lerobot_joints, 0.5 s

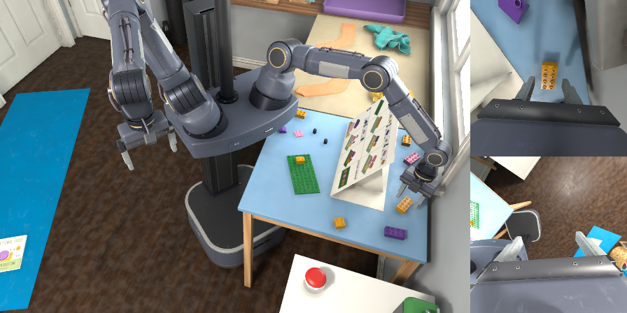R joints 9 -10 -11 102 -21 81 -18, 300 -400 1182, 0 0 -100, 0 -100 0, 110. L joints 17 73 -13 45 5 56 79, 624 362 801, 4 -17 -98, 97 22 0, 56. Torso joints 588. Base. Camera 956 -507 1886, -58 31 -75, 50 86 -3
{"right_j1.pos": 8.8, "right_j2.pos": -9.6, "right_j3.pos": -11.0, "right_j4.pos": 102.1, "right_j5.pos": -20.9, "right_j6.pos": 80.9, "right_j7.pos": -17.5, "right_grip.pos": 100, "left_j1.pos": 17.4, "left_j2.pos": 72.8, "left_j3.pos": -13.1, "left_j4.pos": 45.5, "left_j5.pos": 4.6, "left_j6.pos": 56.3, "left_j7.pos": 79.5, "left_grip.pos": 51, "t1.pos": 588.2, "forward.pos": 0.0, "left.pos": 0.0, "turn_left.pos": 0.0}

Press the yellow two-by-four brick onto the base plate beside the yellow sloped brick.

{"right_j1.pos": 8.8, "right_j2.pos": -9.6, "right_j3.pos": -11.0, "right_j4.pos": 102.1, "right_j5.pos": -20.9, "right_j6.pos": 80.9, "right_j7.pos": -17.5, "right_grip.pos": 100, "left_j1.pos": 18.2, "left_j2.pos": 75.8, "left_j3.pos": -13.0, "left_j4.pos": 42.9, "left_j5.pos": 4.7, "left_j6.pos": 55.9, "left_j7.pos": 79.2, "left_grip.pos": 14, "t1.pos": 588.2, "forward.pos": 0.3, "left.pos": 0.1, "turn_left.pos": 0.0}
